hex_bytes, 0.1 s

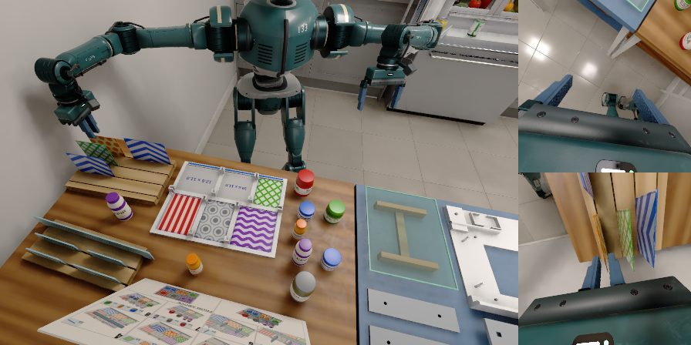R -515 581 612, 0 100 0, -18 0 -98, 15. L 417 526 717, 4 95 -29, -99 0 -13, 110. Base. Camera 710, 3 78 62, 100 -3 0

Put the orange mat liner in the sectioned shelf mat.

80480985A800800800E1E800800800800800800000800800800
